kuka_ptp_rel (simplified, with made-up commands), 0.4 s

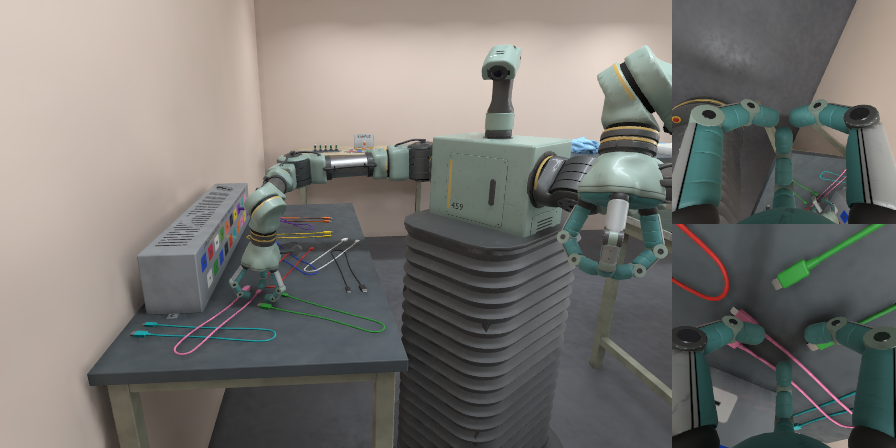R joints 87 39 -94 90 -137 110 144, 556 -273 16, 5 -19 -98, 63 77 -11, 43, tips 0 -29 133, 25 16 134, -25 15 133. L joints 132 73 -101 119 -129 125 20, 420 409 269, 35 13 -93, 87 32 38, 12, tips 0 14 132, 12 -7 132, -12 -7 133. Torso joints 273. Base. Camera 959 586 487, -57 -76 -30, -80 60 -2

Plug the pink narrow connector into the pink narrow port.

R: PTP_REL {A1 4.33, A2 -7.16, A3 -8.17, A4 -15.78, A5 3.92, A6 10.29, A7 -11.35}
R: GRIP(18.9)
R: SET_thumb({thumb_x 0.0, thumb_y 3.2, thumb_z -0.8})
R: SET_index({index_x -4.1, index_y -2.0, index_z -0.6})
R: SET_middle({middle_x 3.7, middle_y -2.6, middle_z 0.2})
L: GRIP(12.7)
